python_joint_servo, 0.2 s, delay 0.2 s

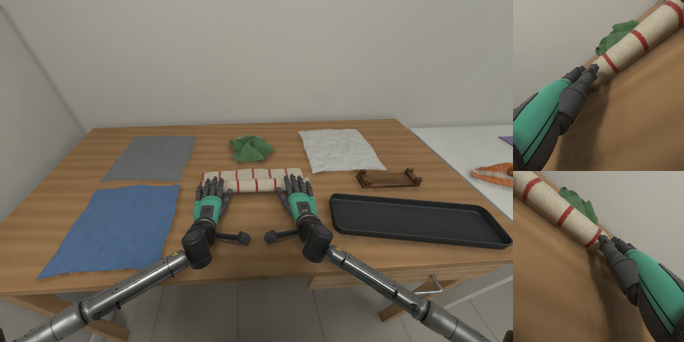R joints 18 35 -51 104 -28 -49 73, 515 -113 834, 48 1 -88, 88 5 48, 31, tips 55 104 74, 27 146 94, 4 153 102, -18 145 97, -40 123 85. L joints 19 37 -55 106 -30 -57 79, 502 121 836, 47 3 -88, -88 -4 -47, 30, tips 55 -104 74, 27 -145 95, 4 -153 102, -17 -146 97, -40 -123 85. Torso joints 324. Base. Head 0 40. Camera 107 0 1386, 73 0 -68, 0 -100 0
right.servo_j([0.310, 0.613, -0.894, 1.809, -0.488, -0.863, 1.275])
right.gripper.move(0.031)
right.move_thumb(0.055, 0.104, 0.074)
right.move_index(0.027, 0.146, 0.094)
right.move_middle(0.004, 0.153, 0.102)
right.move_ring(-0.018, 0.145, 0.097)
right.move_little(-0.040, 0.123, 0.085)
left.servo_j([0.334, 0.647, -0.966, 1.852, -0.519, -0.993, 1.385])
left.gripper.move(0.030)
left.move_thumb(0.055, -0.104, 0.074)
left.move_index(0.027, -0.145, 0.095)
left.move_middle(0.004, -0.153, 0.102)
left.move_ring(-0.017, -0.146, 0.097)
left.move_little(-0.040, -0.123, 0.085)
torso.move(0.324)
base.move(0.000, 0.000, 0.000)
head.move(0.000, 0.701)

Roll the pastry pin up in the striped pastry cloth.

right.servo_j([0.334, 0.595, -0.893, 1.769, -0.470, -0.847, 1.263])
right.gripper.move(0.030)
right.move_index(0.027, 0.144, 0.097)
left.servo_j([0.356, 0.629, -0.963, 1.815, -0.500, -0.976, 1.373])
left.gripper.move(0.029)
left.move_thumb(0.054, -0.104, 0.074)
left.move_index(0.027, -0.141, 0.099)
left.move_middle(0.004, -0.153, 0.103)
left.move_ring(-0.018, -0.144, 0.098)
